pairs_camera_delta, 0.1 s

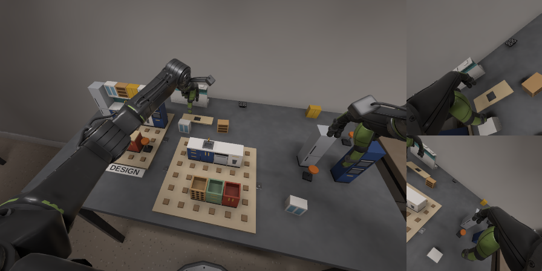R 323 26 417, -1 67 74, 21 -72 66, 74, tips 15 2 124, 24 91 126, 7 91 125, -10 40 66, -21 39 59. L -46 -135 766, -1 69 72, -20 71 -68, 75, tips 15 -2 124, 24 -92 126, 6 -92 125, -10 -40 66, -22 -39 60. Base. Head 12 47. Camera 579, 0 -68 -73

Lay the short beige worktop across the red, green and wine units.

R: position x=+51 y=-11 z=-11 rotation rx=+0.1 ry=+0.2 rz=-0.1 grip=+1 thumb thumb_x=+0 thumb_y=+0 thumb_z=+0 index index_x=+0 index_y=+0 index_z=+0 middle middle_x=+0 middle_y=+0 middle_z=+0 ring ring_x=+0 ring_y=+0 ring_z=+0 little little_x=+0 little_y=+0 little_z=+0 | L: position x=+11 y=+21 z=+37 rotation rx=+0.9 ry=-0.1 rz=+0.0 grip=-1 thumb thumb_x=+0 thumb_y=+0 thumb_z=+1 index index_x=+0 index_y=+0 index_z=+0 middle middle_x=+1 middle_y=-1 middle_z=+0 ring ring_x=+0 ring_y=+0 ring_z=-1 little little_x=+0 little_y=+0 little_z=+0 | base forward=+0 left=+0 turn_left=+0.0
